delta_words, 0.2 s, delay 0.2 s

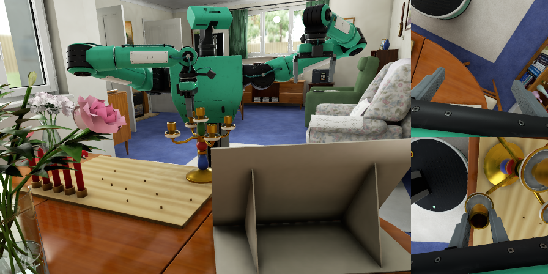R -65 194 1086, 1 100 0, -16 0 -99, 29. L 380 83 1042, 0 100 0, 99 0 -10, 110. Base. Camera 427, -1 26 97, 100 5 0

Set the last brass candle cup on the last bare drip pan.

R left 1 down 9 close 12 L right 0 B500500500
